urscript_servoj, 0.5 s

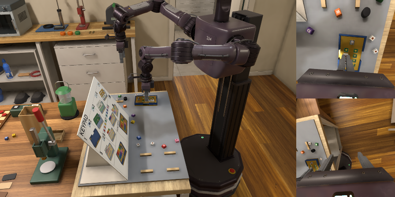R joints 135 60 -135 93 -84 20 -41, 479 -408 189, 0 0 -100, -40 -92 0, 77. L joints 99 -8 -111 79 -70 13 -26, 435 -101 49, 0 0 -100, -39 -92 0, 3. Torso joints 685. Base. Camera 828 955 800, -30 -78 -56, -93 37 -3
servoj([2.3548, 1.0503, -2.3622, 1.6244, -1.4679, 0.3509, -0.7157]) # right
rq_move(76) # right
servoj([1.7280, -0.1394, -1.9395, 1.3788, -1.2140, 0.2213, -0.4466]) # left
rq_move(249) # left
set_torso([0.685])
set_base([0.000, 0.000, 0.0000])

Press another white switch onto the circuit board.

servoj([2.3470, 1.0418, -2.3631, 1.6103, -1.4642, 0.3565, -0.7216]) # right
servoj([1.7106, -0.1446, -1.9538, 1.3637, -1.2009, 0.2141, -0.4544]) # left
rq_move(255) # left
set_torso([0.684])
set_base([0.000, 0.000, 0.0001])
